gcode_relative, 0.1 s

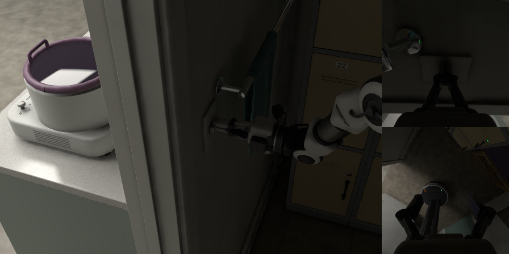R 681 -249 1177, 0 0 -100, 0 -100 0, 96. L 791 421 1100, 72 69 0, 0 0 -100, 0. Camera 33 784 1827, 70 -27 -66, -40 -92 -5

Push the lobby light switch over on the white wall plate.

T2 G91 G1 X-0.4 Y0.1 Z0.1 A0.0 B0.0 C0.0 S0.3
